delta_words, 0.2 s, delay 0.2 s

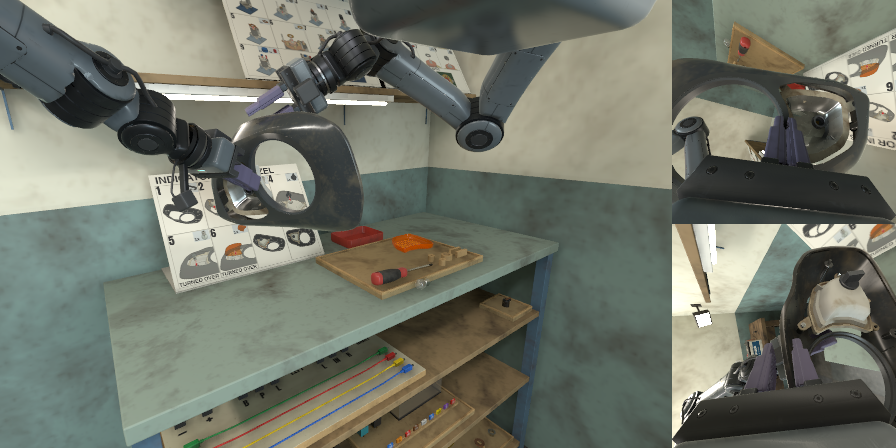R -141 -22 659, -84 52 -17, 44 83 33, 26. L -162 91 647, 46 50 73, -86 6 50, 5. Base. Camera 1217, -1 26 96, 100 2 0

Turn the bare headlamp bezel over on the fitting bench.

R right 11 up 15 away 23 L up 1 tipaway 0 close 5
